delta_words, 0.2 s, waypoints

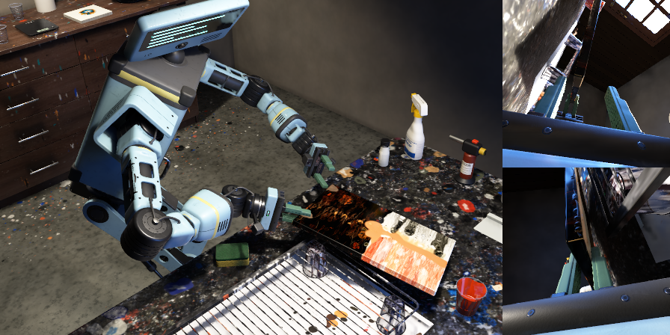R 102 955 1132, 96 28 -5, -28 95 -12, 16. L 194 999 1379, 26 -1 -96, 31 -95 10, 55. Camera 1830, -3 57 82, 100 5 0

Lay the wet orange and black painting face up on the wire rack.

R right 4 up 10 away 1 tipaway 1 tipleft 1 close 15 L right 0
